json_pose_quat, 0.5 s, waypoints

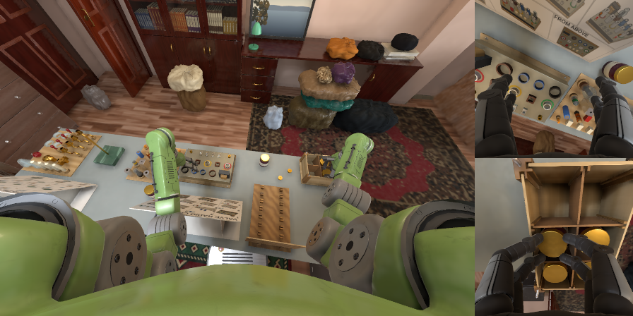R 498 -491 94, 0 0 -100, 100 -10 0, 29, tips 19 -23 145, 18 22 145, -18 17 144, -18 -22 145. L 451 282 167, 0 0 -100, -32 95 0, 126, tips 18 74 147, 18 -74 147, -18 -74 147, -18 74 147. Base. Camera 102 0 870, 52 1 -85, 2 -100 0
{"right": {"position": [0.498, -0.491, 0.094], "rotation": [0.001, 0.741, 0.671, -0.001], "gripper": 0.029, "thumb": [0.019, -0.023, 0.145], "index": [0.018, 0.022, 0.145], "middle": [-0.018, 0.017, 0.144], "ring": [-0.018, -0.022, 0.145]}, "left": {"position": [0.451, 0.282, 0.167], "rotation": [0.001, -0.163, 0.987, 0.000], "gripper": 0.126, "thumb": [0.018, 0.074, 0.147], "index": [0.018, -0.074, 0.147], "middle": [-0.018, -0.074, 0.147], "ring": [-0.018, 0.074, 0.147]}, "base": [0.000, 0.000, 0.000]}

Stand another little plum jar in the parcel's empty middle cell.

{"right": {"position": [0.495, -0.490, 0.093], "rotation": [0.000, 0.740, 0.672, 0.001], "gripper": 0.032, "thumb": [0.018, -0.025, 0.146], "index": [0.018, 0.025, 0.147], "middle": [-0.018, 0.025, 0.146], "ring": [-0.018, -0.025, 0.147]}, "left": {"position": [0.451, 0.283, 0.167]}}
